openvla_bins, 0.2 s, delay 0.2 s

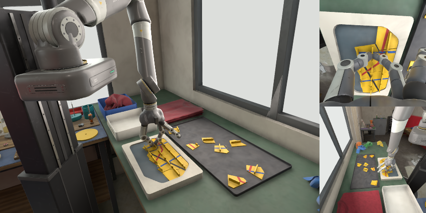R -28 169 961, 8 93 36, 91 -22 36, 0, tips 0 -13 175, 30 122 159, 0 8 177, -30 121 160. Base. Camera 560, -8 -93 -36

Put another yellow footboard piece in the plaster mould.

130 130 128 128 128 128 0 128 128 128 128 128 128 128 128 128 128 128 128 128 128 128
